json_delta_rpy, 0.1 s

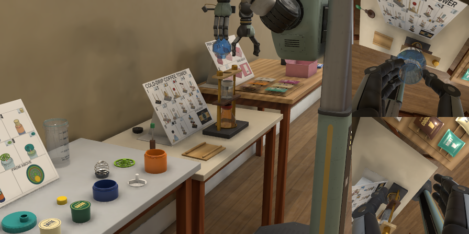R 449 -398 330, -1 0 -100, -79 -62 0, 100, tips 0 -59 145, 23 58 147, 0 58 147, -23 57 147. L 417 -40 461, 0 3 -100, 24 -97 -3, 46, tips 0 32 145, 23 -22 146, 0 -31 147, -23 -21 146. Base. Camera -485 1948 732, 48 -83 -29, -87 -50 -1

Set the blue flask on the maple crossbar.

{"right": {"grip": 0.80}, "left": {"position": {"x": -0.8, "y": -11.2, "z": -15.1}, "rotation": {"roll": 0.0, "pitch": -0.1, "yaw": -0.6}, "grip": 0.24}}
